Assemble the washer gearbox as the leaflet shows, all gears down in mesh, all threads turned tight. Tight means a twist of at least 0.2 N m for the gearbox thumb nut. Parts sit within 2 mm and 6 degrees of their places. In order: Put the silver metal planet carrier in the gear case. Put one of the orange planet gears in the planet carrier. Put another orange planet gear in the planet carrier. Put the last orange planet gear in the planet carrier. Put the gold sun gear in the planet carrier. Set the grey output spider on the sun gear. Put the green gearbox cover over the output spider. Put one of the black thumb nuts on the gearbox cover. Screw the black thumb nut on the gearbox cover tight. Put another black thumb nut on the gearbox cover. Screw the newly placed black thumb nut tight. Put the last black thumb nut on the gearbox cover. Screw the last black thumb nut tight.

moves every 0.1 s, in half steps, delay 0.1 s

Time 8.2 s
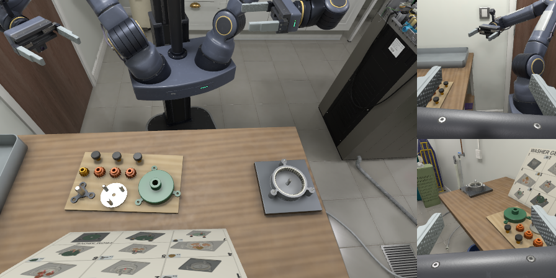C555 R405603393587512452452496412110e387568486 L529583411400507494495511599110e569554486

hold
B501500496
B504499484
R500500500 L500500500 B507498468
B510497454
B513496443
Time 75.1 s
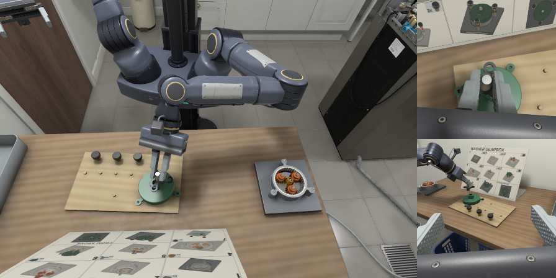C555 R372603417557512419419496442110e396568509 L477644319483575436403500526015e560613373

L614496509500484500500e576498554
L612496508500484500500e569494558
L610494508500482500500e566496561
L612494508500482500500e563500564
L614494509499484498500e559504567
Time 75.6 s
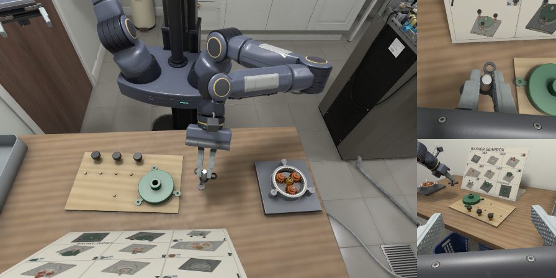C555 R372603417557512419419496442110e396568509 L507643321493575434401499510015e581612388

L614494509499484498500e553504569
L610494508500484500500e548502570
L612494508500484500500e541502570
L610494508500484500500e536506567
L610494508500482500500e531508564
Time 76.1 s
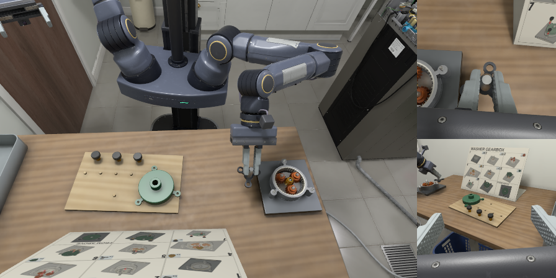C555 R372603418557512419419496442110e396568509 L538642323503575433400500495015e596613407

L612498508500482500500e527508563
L605508507499482498500e523514556
L589520507499482498500
L566524505500484500500
L538520504500490500500
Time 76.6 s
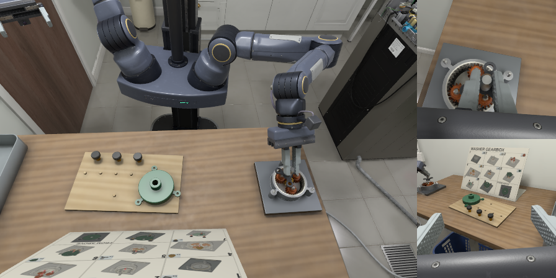C555 R372603418557512419419496442110e396568509 L566644324514575435402500479015e603616423

L518512504500494500500
L505504503
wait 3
L498498501
L496498499
hold
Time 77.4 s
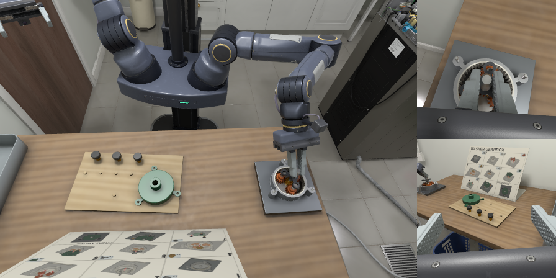C555 R372603418557512419419496442110e396568509 L570647325517575436403500475015e603617426

hold
hold
L498508501498500499500
L498516501
L499518502
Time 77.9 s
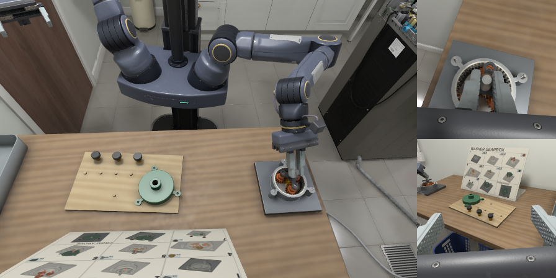C555 R372603418557512419419496442110e396568509 L569648324517574435403500475015e603618425

L501514502
L500508500
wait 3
L501500502500500500513
hold
hold
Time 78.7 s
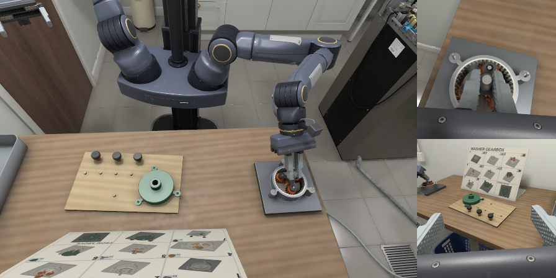C555 R372603418557512419419496442110e396568509 L569651324517574435403500475015e604619426

hold
hold
hold
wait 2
L498476501
L494452500500500500520e497478495
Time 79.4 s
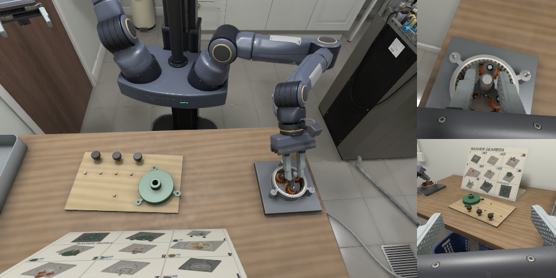C555 R372603418557512419419496442110e396568509 L569651325517574435403500475028e604619426

L471442501500502500500e491472482
L443448503500504500500e486466471
L412468503500506500500e477466452
L397494502502506499500e474478441
L391504504502506499500e470486433
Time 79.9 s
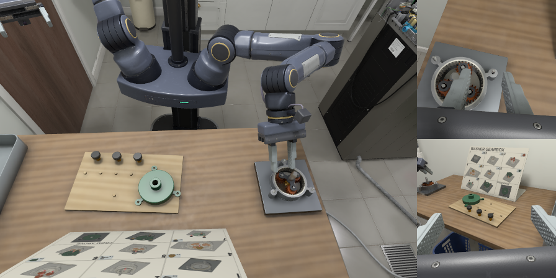C555 R372603418557512419419496442110e396567509 L554639325515574435402500478046e600612419

L389504504500506500500e463484429
L391504504500506500500e456482429
L389504504501506502500e449488425
L389504504502506501500e443488424
L391504504502506499500e437488426
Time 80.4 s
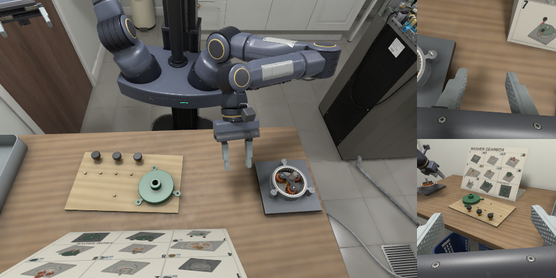C555 R372603418557512419419496442110e396568509 L524641326511575435401500483048e589607400

L391504504500506500500e429492428
L392504506501506502500e424494433
L394504505501506502500e420494439
L389504504500508500500e414498440
L393504503502506499500e411500447
